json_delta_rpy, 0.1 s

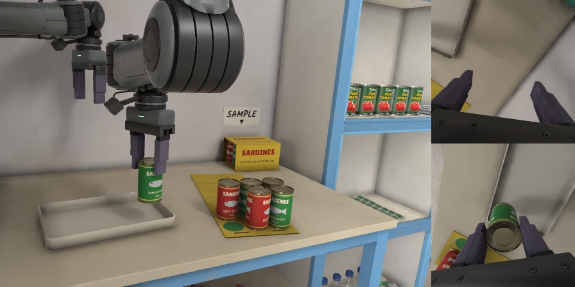R 195 8 140, 0 0 -100, -20 98 0, 52. L 228 318 251, 0 0 -100, 0 100 0, 94. Base. Camera -255 -583 361, 73 65 -22, 68 -73 6

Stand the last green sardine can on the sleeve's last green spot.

{"right": {"position": {"x": 14.8, "y": -16.6, "z": -0.9}, "grip": 0.46}}
